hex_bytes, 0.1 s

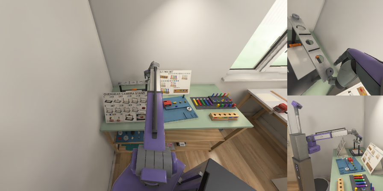R 33 599 896, 0 100 0, -48 0 88, 19, tips 15 21 122, 15 74 123, 6 36 87, -9 31 79, -18 32 70. Base. Head -49 44. Camera 1667, 0 69 72, 100 0 0

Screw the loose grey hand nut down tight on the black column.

800800800800800800BDF7FE7DD80D80D83C80280181282F800800800800800800800800800800800
